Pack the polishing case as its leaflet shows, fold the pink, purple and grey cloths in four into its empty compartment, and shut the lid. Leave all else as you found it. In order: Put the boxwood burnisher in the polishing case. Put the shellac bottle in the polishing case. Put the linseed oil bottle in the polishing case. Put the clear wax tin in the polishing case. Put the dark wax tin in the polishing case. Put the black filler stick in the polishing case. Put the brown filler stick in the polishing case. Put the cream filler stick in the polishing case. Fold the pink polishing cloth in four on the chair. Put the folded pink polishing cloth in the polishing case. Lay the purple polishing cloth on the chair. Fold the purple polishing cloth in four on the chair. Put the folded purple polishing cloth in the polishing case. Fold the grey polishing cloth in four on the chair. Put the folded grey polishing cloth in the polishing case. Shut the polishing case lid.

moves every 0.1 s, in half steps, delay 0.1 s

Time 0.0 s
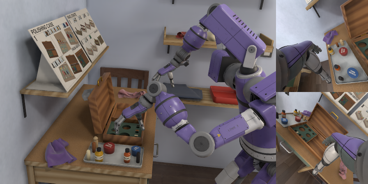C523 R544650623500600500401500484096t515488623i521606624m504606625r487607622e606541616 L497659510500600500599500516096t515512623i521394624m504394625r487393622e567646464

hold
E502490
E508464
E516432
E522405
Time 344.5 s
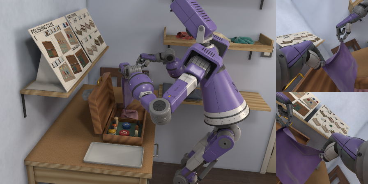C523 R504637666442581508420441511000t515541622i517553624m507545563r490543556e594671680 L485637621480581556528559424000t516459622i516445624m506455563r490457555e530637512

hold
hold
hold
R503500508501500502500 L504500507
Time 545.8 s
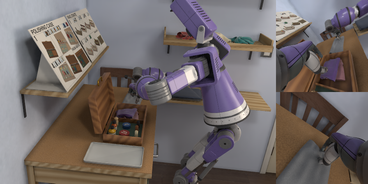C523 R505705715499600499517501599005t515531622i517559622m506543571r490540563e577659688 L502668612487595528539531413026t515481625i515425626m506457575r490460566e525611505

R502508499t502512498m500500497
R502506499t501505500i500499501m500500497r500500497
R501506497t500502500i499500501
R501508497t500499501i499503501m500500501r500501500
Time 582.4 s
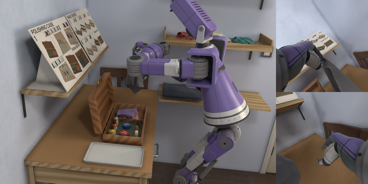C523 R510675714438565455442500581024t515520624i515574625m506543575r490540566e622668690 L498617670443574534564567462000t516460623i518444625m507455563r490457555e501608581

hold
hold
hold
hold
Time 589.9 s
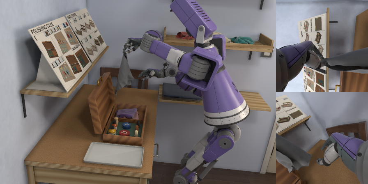C523 R512663689415539464459494591019t515523624i515571625m506543574r490540566e628677659 L482614673440551439579525444000t516460623i518444624m507455563r490457555e520587615

R496488448499510513500t501508499i501492499m500500497r500501498e504504443 L497502507
R495488447496510512500t500499500i499500500m499500500r501500500e503500441
R494490449496510512500t500505499i500495499m499500500r500499500e504498446 L500500500
R495494470t499497501i499503501m500500502r500499501e509498492
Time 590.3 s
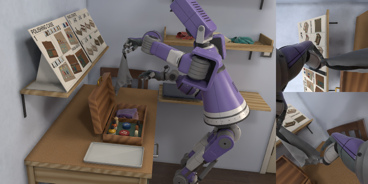C523 R510660678410531470467492594015t515525623i515568625m506543573r490540565e628678647 L482614674439551439578526443000t516460623i518444624m507455563r490457555e520588615

Rr500500501e516498544
R500500500500500500500e516496570
Re514494576
Re510490576
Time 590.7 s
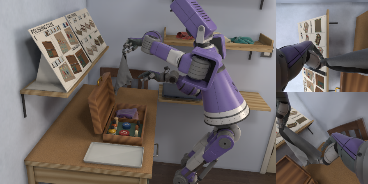C523 R510660676409530471467492594018t515524624i515570626m506543574r490540566e631677659 L482615674439551439578526443000t516460623i518444624m507455563r490457555e520588615

R499498498t500501500i500498500e506488567
R498496482499504506500i500499500e499498510
R495494465498508508500i500498500e496508463
R495492465498506508500t500501500e493508459
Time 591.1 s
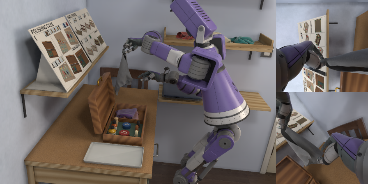C523 R510659673407527474471491595016t515525624i515569626m506543574r490540566e632676662 L482615674439551439578526443000t516460623i518444624m507455563r490457555e520588615

R497494476499504506500e497504476
R500498488
hold
hold
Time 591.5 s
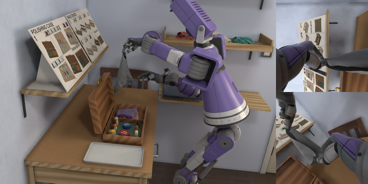C523 R509658670406524475473491596015t515525624i515568626m506543574r490540566e631677659 L482615674439551439578526443000t516460623i518444624m507455563r490457555e520588615

hold
hold
hold
hold
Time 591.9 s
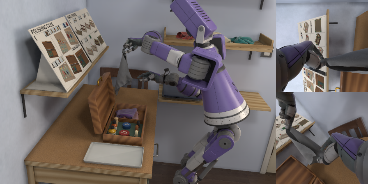C523 R509658670406524475472491596015t515525624i515568626m506543574r490540566e631677659 L482615674439551439578526443000t516460623i518444624m507455563r490457555e520588615

hold
hold
hold
hold
hold
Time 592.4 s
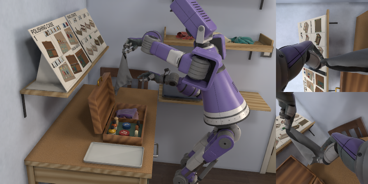C523 R509658670406524475472491596015t515525624i515568626m506543574r490540566e631677659 L482615674439551439578526443000t516460623i518444624m507455563r490457555e520588615

hold
hold
hold
hold
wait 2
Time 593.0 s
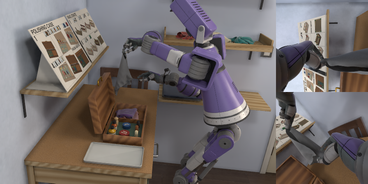C523 R509658670406524475472491596015t515525624i515568626m506543574r490540566e631677659 L482615674439551439578526443000t516460623i518444624m507455563r490457555e520588615

hold
hold
hold
hold
hold
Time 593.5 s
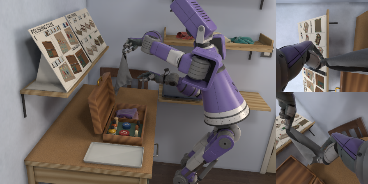C523 R509658670406524475472491596015t515525624i515568626m506543574r490540566e631677659 L482615674439551439578526443000t516460623i518444624m507455563r490457555e520588615

hold
hold
hold
hold
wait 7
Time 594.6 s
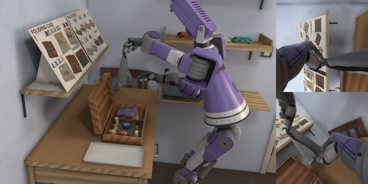C523 R509658670406524475472491596015t515525624i515568626m506543574r490540566e631677659 L482615674439551439578526443000t516460623i518444624m507455563r490457555e520588615

hold
hold
hold
hold
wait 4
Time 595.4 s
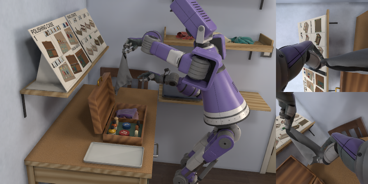C523 R509658670406524475472491596015t515525624i515568626m506543574r490540566e631677659 L482615674439551439578526443000t516460623i518444624m507455563r490457555e520588615

hold
hold
hold
hold
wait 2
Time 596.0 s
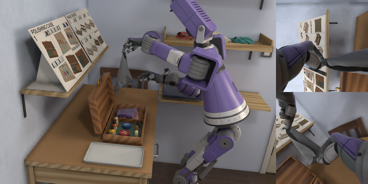C523 R509658670406524475472491596015t515525624i515568626m506543574r490540566e631677659 L482615674439551439578526443000t516460623i518444624m507455563r490457555e520588615

hold
hold
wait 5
R494500499e494500506
R491500496e490500514
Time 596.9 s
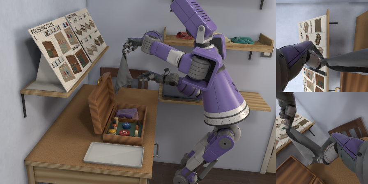C523 R509658670406524475472491596015t515525624i515568626m506543574r490540566e631677660 L482615674439551439578526443000t516460623i518444624m507455563r490457555e520588615

R481500493e480502517
R476500492e473504510
R473500491e469504503
R472500494e469504510
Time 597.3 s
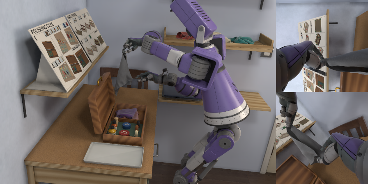C523 R505658668406524475472491596015t515525624i515568626m506543574r490540566e625677662 L482615674439551439578526443000t516460623i518444624m507455563r490457555e520588615

R472500496e468502517
R474498500e471500518
R475500501e474500511
R479500501e477500505
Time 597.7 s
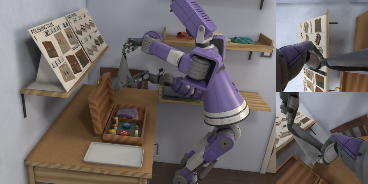C523 R499657668406524475472491596015t515525624i515568626m506543574r490540566e619678665 L482614674439551439578526443000t516460623i518444624m507455563r490457555e520588615

R484500501
R488500500
hold
hold
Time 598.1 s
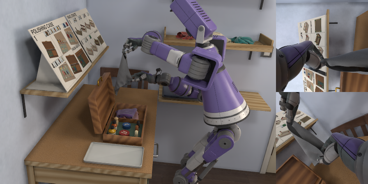C523 R496658668406524475472491596015t515525624i515568626m506543574r490540566e616678665 L482615674439551439578526443000t516460623i518444624m507455563r490457555e520588615

hold
hold
hold
hold
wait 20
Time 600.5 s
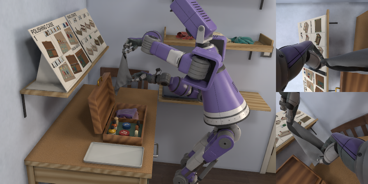C523 R496658668406524475472491596015t515525624i515568626m506543574r490540566e616678665 L482615674439551439578526443000t516460623i518445624m507455563r490457555e520588615

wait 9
Ri500498499
R498498501t501506499i501492498m500500499r500500499
Rt500503500i500496500m500501500r499500500
R497498499t500503500i500498500r499500500
Rt499498501i499502501m500500501r500500501
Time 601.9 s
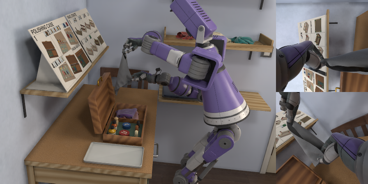C523 R495657668406524475472491596009t515529624i516563625m506544574r490540566e616678665 L482615674439551439578526443000t516460623i518445624m507455563r490457555e520588615

Rt500503500i500497500
Rt500501500i500499500r501500500
Rt501509498i501491498m500500498r500500498
Rt500503500i500499500m500500499r500500499
